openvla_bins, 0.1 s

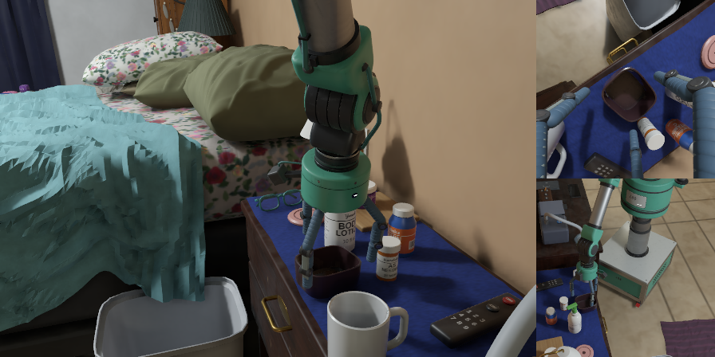R 103 137 741, 2 82 57, -44 -50 75, 128. Camera 454, -4 -94 -35

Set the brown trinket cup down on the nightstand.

127 117 116 134 130 123 255
